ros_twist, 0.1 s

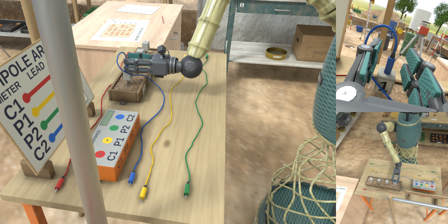R 879 95 137, 99 14 0, 14 -99 -1, 45. Camera 436 1025 606, 25 -79 -56, -95 -30 0

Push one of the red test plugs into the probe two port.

twist: {linear: {x: -0.071, y: -0.012, z: 0.011}, angular: {x: 0.03, y: -0.08, z: 0.00}}
gripper: {position: 0.045}
